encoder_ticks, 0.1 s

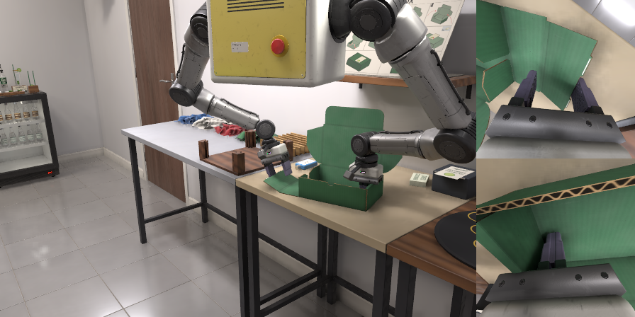R joints 25 32 -74 101 33 -80 66, 334 -129 23, 0 -2 -100, -1 100 -2, 0. L joints 33 50 -83 105 54 -48 58, 333 194 42, 0 -34 -94, -1 94 -34, 61. Torso joints 521. Base. Camera -901 -558 540, 76 58 -29, 60 -80 -4
2338,2413,1208,3200,2424,1133,2799,0,2420,2617,1102,3248,2660,1502,2711,61,521,0,0,2048

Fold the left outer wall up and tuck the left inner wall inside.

2328,2411,1206,3182,2426,1162,2790,1,2421,2649,1119,3289,2734,1558,2665,60,520,0,0,2048
